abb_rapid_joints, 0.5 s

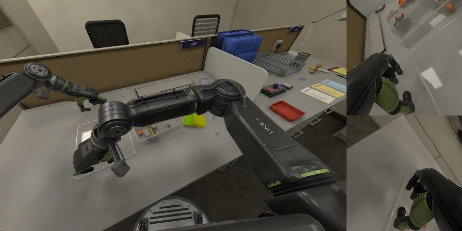R joints 91 -3 -87 104 85 -54 -6, 271 212 50, 17 7 -98, -37 93 0, 24, tips 16 19 106, 16 74 108, 6 43 74, -10 40 66, -22 39 60. L joints 86 54 -79 66 116 -77 -60, 555 329 52, -1 0 -100, -36 93 0, 24, tips 17 -19 106, 16 -74 108, 7 -43 74, -10 -40 66, -22 -39 60. Torso joints 219. Base. Head -6 46. Camera 102 -5 440, 69 -7 -72, -10 -100 0
T_ROB_R: MoveAbsJ [91.0,-3.3,-87.5,103.7,84.7,-54.2,-6.0], vmax, fine, tool0;
T_ROB_R: g_MoveTo 24.5;
T_ROB_R: Set_thumb [16.2,19.3,106.4];
T_ROB_R: Set_index [16.3,74.3,107.8];
T_ROB_R: Set_middle [6.0,43.3,74.0];
T_ROB_R: Set_ring [-9.8,40.2,65.9];
T_ROB_R: Set_little [-21.6,39.0,59.5];
T_ROB_L: MoveAbsJ [86.1,54.3,-78.7,65.8,115.9,-76.9,-59.5], vmax, fine, tool0;
T_ROB_L: g_MoveTo 24.4;
T_ROB_L: Set_thumb [16.6,-19.5,106.1];
T_ROB_L: Set_index [16.3,-74.2,107.6];
T_ROB_L: Set_middle [6.5,-43.5,73.8];
T_ROB_L: Set_ring [-9.8,-40.3,65.9];
T_ROB_L: Set_little [-21.6,-39.0,59.5];
Set_torso [219.3];
Set_base [0.0,0.0,0.0];
Set_head [-5.7,45.9];

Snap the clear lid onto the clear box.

T_ROB_R: MoveAbsJ [85.2,-1.7,-92.7,103.7,79.4,-50.6,-8.2], vmax, fine, tool0;
T_ROB_R: Set_thumb [16.1,18.9,106.8];
T_ROB_R: Set_index [16.6,74.7,108.1];
T_ROB_R: Set_middle [6.0,43.1,73.2];
T_ROB_R: Set_ring [-9.8,40.2,66.0];
T_ROB_R: Set_little [-21.6,39.1,59.3];
T_ROB_L: MoveAbsJ [79.6,54.2,-78.4,67.0,114.9,-71.0,-61.2], vmax, fine, tool0;
T_ROB_L: Set_thumb [15.9,-19.0,105.8];
T_ROB_L: Set_index [16.0,-74.2,107.5];
T_ROB_L: Set_middle [6.6,-43.1,73.2];
T_ROB_L: Set_ring [-9.9,-39.6,65.6];
T_ROB_L: Set_little [-21.4,-39.1,59.5];
Set_base [-0.1,-0.2,0.0];
Set_head [-5.6,45.8];
